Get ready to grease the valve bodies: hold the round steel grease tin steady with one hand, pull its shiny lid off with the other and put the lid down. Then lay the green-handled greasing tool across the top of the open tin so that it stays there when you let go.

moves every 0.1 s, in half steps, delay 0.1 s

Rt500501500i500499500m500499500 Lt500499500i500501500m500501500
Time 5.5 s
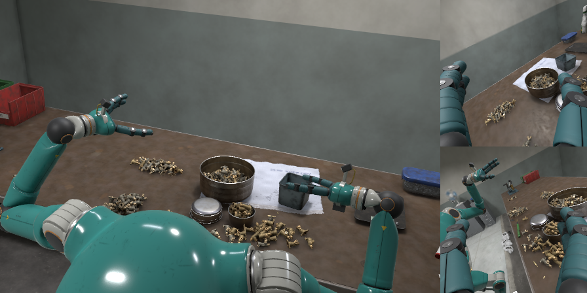C527 R565653507412506548547536581126t500425646i512574647m488574647e600709437 L446629555571507570562542433126t500575645i512426647m488426647e366689505

R492504505499502497500t500505500i500495500m500495500 L503512506497500501500t500495500i500505500m500505500
R480512514496502491500 L508532518495500501500i500505500m500505500
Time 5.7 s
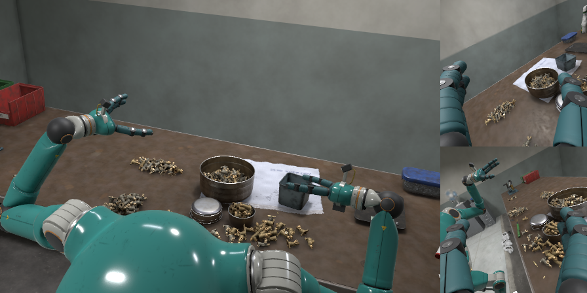C527 R565653508412506548547536581126t500426646i512573647m488573647e600709437 L446629555571507570562542433126t500574646i512427647m488427647e366689505

R463520527494504483500t500504500i500496500m500496500 L512556530490502501500t500496501i500503501m500503501
R448528537494508475500t500504501i500497501m500497501 L520576537486502501500t500485504i500511503m500511503
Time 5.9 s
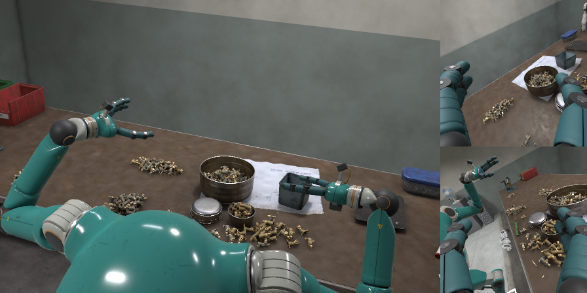C527 R561656511414514549550535579121t500430646i512568647m488568647e601708438 L448635558572510569561539431122t500570646i512431647m488431647e367692503

R438534542493510473500t500515504i500489503m500489503 L529586533483502501500t500495502i500504501m500504501
R431538545492510470500t500504501i500496501m500497501 L540588526482502503500t500488502i500510502m500510502
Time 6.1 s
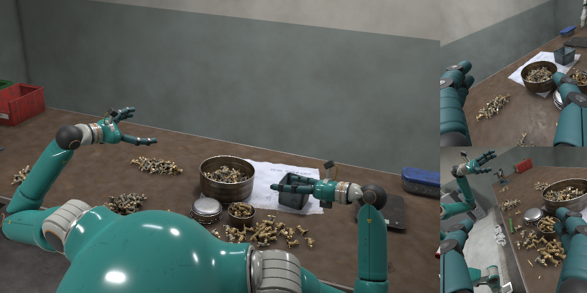C527 R556659514417521551555532577118t500432646i512567647m488567647e601707439 L450643562572514568560536429111t500564648i512435648m488435648e368694502

R430540547491510469500t500511502i500491502m500491502 L548590517482502503500t500507497i500495498m500495498e520532498
R430540547491510469500t500498499i500502499m500502499 L553590508482504503500t500508497e524534498
